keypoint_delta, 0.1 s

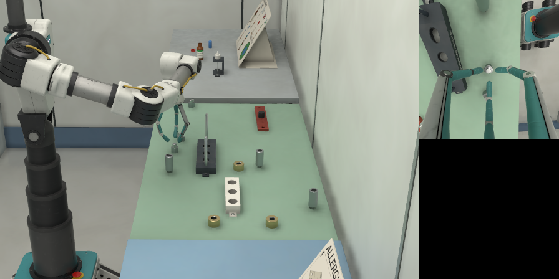R -133 1051 2153, 0 100 0, -79 0 62, 35, tips 0 -24 200, 21 12 200, -21 12 200. Base. Camera 1109, 0 44 90, 100 0 0

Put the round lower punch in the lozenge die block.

R500509499505501497497501502t500499500i500500500m500500500
